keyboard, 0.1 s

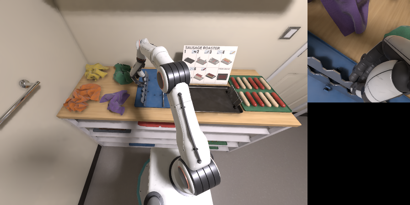R -89 621 664, 39 92 -2, -92 39 4, 0, tips 20 57 176, 33 77 178, 9 76 177, -14 57 88, -30 57 79. Base. Head 3 53. Camera 1535, 0 80 60, 100 0 0

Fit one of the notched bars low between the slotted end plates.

> d13 r14 s5 e2 j1 thumb 0 2 0 ring 0 1 -1 little -1 1 -1
